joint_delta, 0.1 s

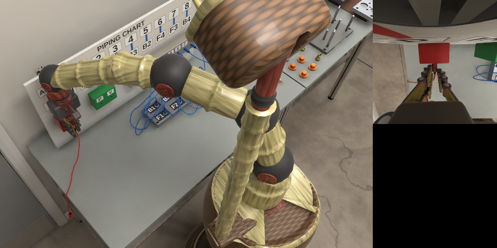R joints -41 22 46 50 0 62 26, 557 456 162, 0 0 -100, 26 -97 0, 12. Torso joints 257. Base. Camera -272 497 1287, 48 -30 -83, -50 -86 2

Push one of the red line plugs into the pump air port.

R502514491488496504498488
